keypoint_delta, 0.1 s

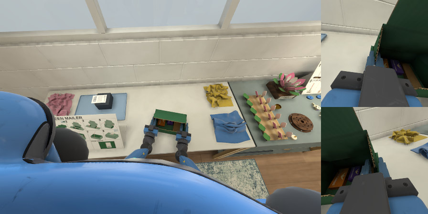R 171 831 335, 20 15 97, 98 0 -21, 25. L -43 830 379, 20 15 97, 98 0 -20, 6. Base. Head 13 60. Camera 930, 0 87 50, 100 0 0

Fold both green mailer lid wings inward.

R499498491500501500500501500 L500500500493501501506501499 B500500500 E499500
